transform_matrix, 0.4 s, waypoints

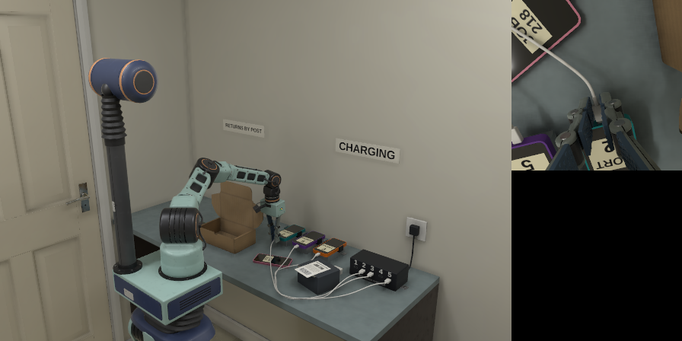R 677 188 55, 10 1 -100, 0 100 1, 11. Base. Camera -755 -1059 938, 69 66 -29, 69 -73 -1
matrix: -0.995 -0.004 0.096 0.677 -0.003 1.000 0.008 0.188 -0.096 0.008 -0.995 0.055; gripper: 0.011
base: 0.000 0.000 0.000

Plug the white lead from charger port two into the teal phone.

matrix: -0.992 0.002 0.126 0.689 0.003 1.000 0.006 0.189 -0.126 0.006 -0.992 0.056; gripper: 0.000
